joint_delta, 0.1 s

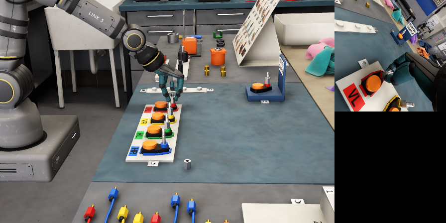R joints -1 6 14 120 2 17 -5, 477 133 43, 0 0 -100, 95 31 0, 3, tips 13 28 104, 15 49 105, 6 38 53. Torso joints 470. Base. Camera 574 -1055 469, -9 93 -37, 100 8 -4

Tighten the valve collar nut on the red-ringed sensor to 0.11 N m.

R352497394504199526936497t505515495i501486495m500500500 B500500500
